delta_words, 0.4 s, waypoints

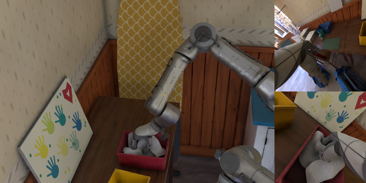R -36 1128 1127, -1 100 0, -98 -1 20, 3, tips 19 51 130, 24 70 135, 6 69 135, -11 68 132. L 143 929 629, 0 100 0, 84 0 54, 104, tips 9 10 133, 25 -112 135, 6 -113 135, -11 -113 131. Camera 1169, -3 58 81, 100 6 0

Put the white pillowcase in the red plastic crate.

R left 4 up 14 away 2 ccw 1 open 54t493459503i501514500m500513500r500515499 L right 0 tipaway 0
